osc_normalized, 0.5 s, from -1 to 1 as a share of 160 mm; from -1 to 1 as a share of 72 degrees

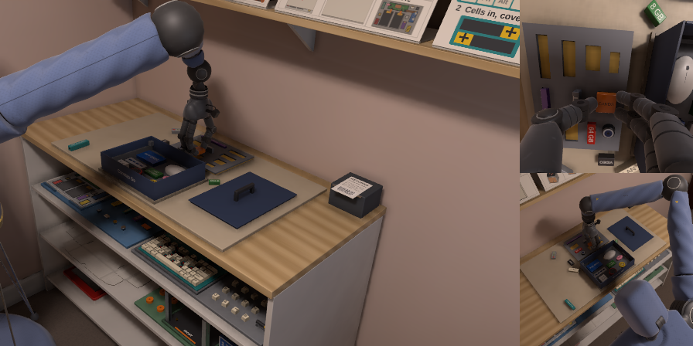R 793 -110 66, 0 0 -100, -98 -22 0, 28, tips 0 -26 176, 15 25 178, -15 24 178. Base. Camera 13 -1432 782, 55 69 -47, 80 -59 7

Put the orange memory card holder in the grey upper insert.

[-0.013, 0.024, -0.031, -0.004, 0.004, 0.003, 0.82, 0.000, 0.000, 0.000, 0.000, 0.000, 0.000, 0.000, 0.000, 0.000, 0.000, 0.000, 0.000]
